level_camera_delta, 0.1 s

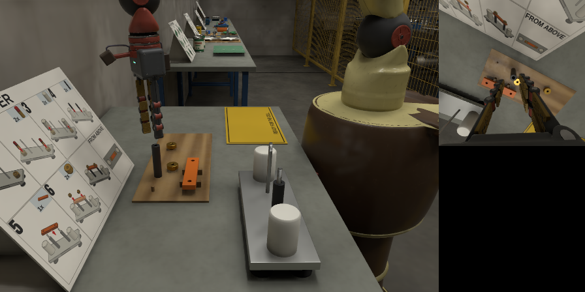R -151 270 719, 3 100 0, -49 1 87, 37. Camera 410, 0 41 91, 100 0 0

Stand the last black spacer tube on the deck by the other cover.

R497515504500500501500
